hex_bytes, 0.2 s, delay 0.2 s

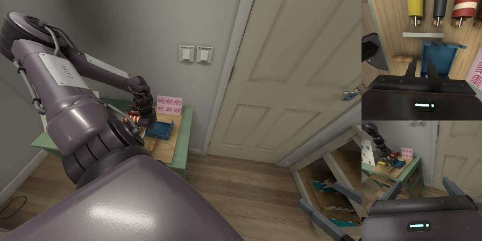R 335 346 68, -29 42 86, 95 2 31, 110. L -173 588 458, 0 100 0, 24 0 97, 26. Base. Camera 689, 0 75 66, 100 0 0

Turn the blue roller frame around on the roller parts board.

7FF7FF7FC80080080000080D804900800800800C2E800800800
